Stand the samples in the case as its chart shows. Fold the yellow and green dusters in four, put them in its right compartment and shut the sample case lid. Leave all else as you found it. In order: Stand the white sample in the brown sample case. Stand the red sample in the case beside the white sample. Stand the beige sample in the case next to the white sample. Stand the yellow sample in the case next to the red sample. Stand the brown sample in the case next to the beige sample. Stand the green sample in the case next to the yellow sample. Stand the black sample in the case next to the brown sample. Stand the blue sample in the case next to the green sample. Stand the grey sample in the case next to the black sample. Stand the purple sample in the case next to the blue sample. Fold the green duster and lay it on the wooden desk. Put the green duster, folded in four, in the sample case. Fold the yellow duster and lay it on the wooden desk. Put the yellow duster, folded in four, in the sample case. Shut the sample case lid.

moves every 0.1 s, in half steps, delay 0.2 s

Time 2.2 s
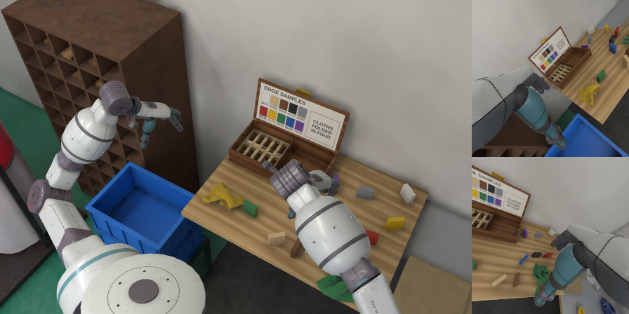C550 R562789446500600499581500558119t521486652i530630654m506630655e591757329 L442796524500600500419500441119t521514652i530370654m506370654e349822475

hold
E490503
E464510
E431518
E404525
E397527
E413524
E444515
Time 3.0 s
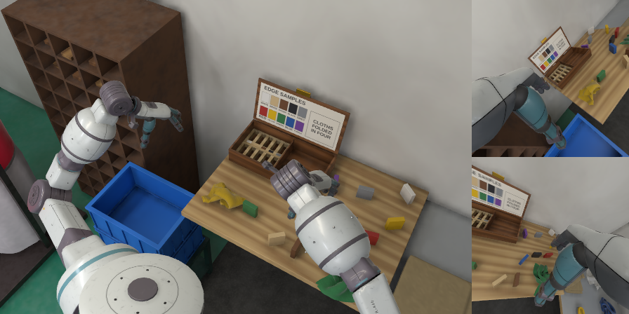C550 R562789446500600499581500558119t521486652i530630654m506630655e591757329 L442796524500600500419500441119t521514652i530370654m506370654e349822475

hold
hold
hold
hold
hold
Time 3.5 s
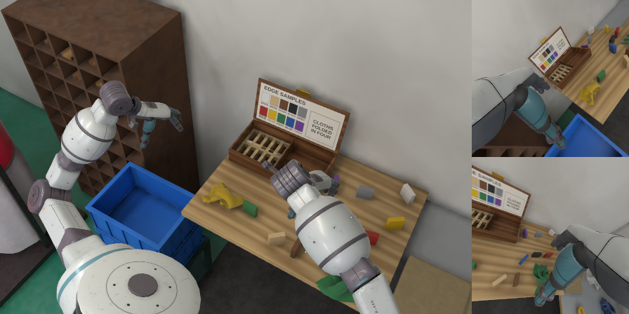C550 R562789446500600499581500558119t521486652i530630654m506630655e591757329 L442796524500600500419500441119t521514652i530370654m506370654e349822475

hold
B502500502
B509502510
B522506524
B537510541
B550514554
B558517564
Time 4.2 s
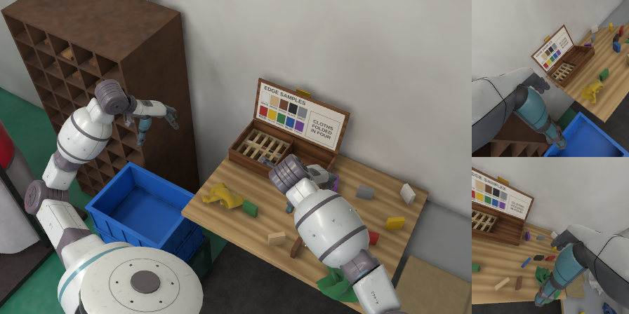C550 R560788454500600500579500562119t521486652i530630654m506630655e594757336 L437795527500600501422501438119t521514652i530370654m506370654e347822476

B563519568
B563519569
B559517566
B552515558
B542512547
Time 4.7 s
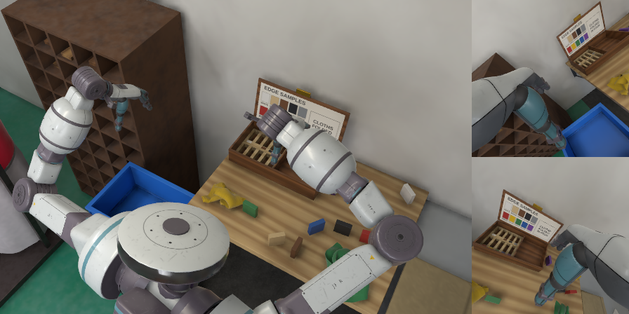C550 R547790507500600499563501578119t521486652i530630654m506630655e606757395 L411796550500600500438500422119t521514652i530370654m506370654e335822478

B529508532
B513504516
hold
hold
hold
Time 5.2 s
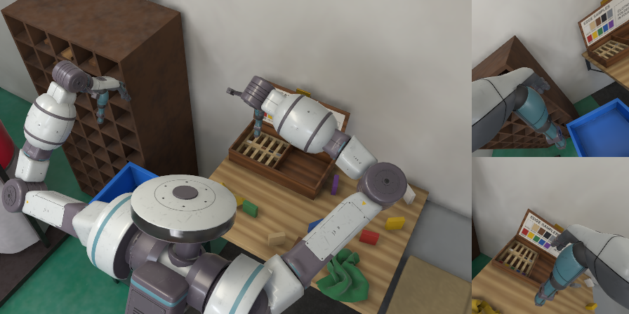C550 R535790534501600498553501585119t521486652i530630654m506630655e606757435 L394797560500600499448500415119t521514652i530370654m506370654e326822478

hold
hold
hold
hold
hold
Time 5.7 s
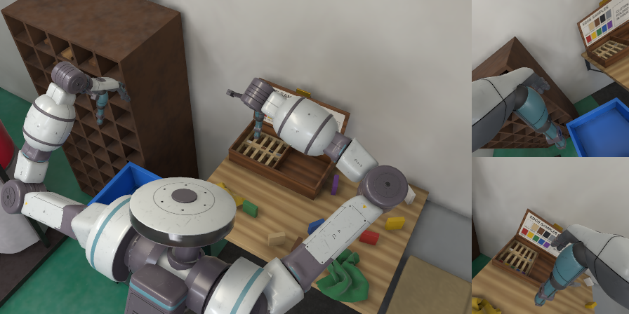C550 R535790532500600499553501585119t521486652i530630654m506630655e606757434 L394796559500600500448500415119t521514652i530370654m506370654e326822478

hold
hold
E495504
E474520
E445541
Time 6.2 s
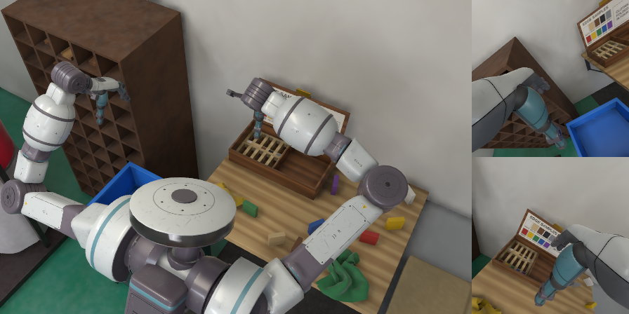C550 R535789532500600499553500585119t521486652i530630654m506630655e606757434 L394796558500600500448500415119t521514652i530370654m506370654e326822478

E420559
E414564
E432551
hold
hold
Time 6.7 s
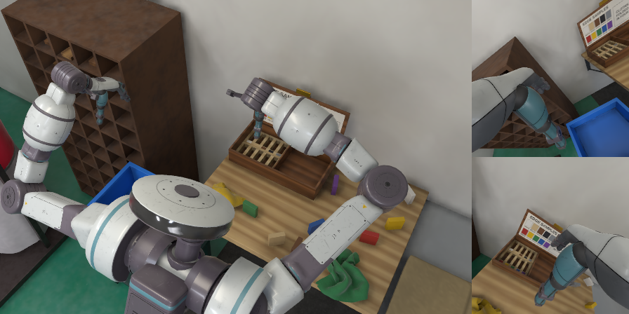C550 R535789531500600499553500585119t521486652i530630654m506630655e606757434 L394796558500600500448500415119t521514652i530370654m506370654e326822478

hold
hold
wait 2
R503500500
R516506497500502500500t500503501i500497501m500496500
R532512494500504500500t500507501i500493501m500493500
